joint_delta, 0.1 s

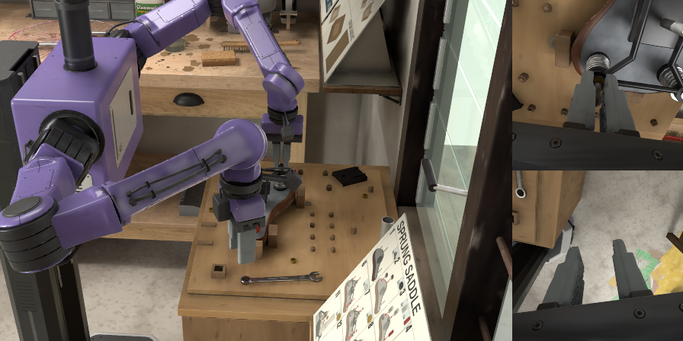R joints 146 80 50 119 63 122 -30, 409 -350 1038, 0 0 -100, 42 -91 0, 34. L joints 120 35 56 109 86 81 -51, 464 125 924, 0 0 -100, -100 3 0, 12. Torso joints 722. Base. Camera 490 -1301 1793, -5 85 -53, 100 6 1

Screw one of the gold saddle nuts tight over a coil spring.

R500499500500500500500500 L504498494501506491097488 B500500500
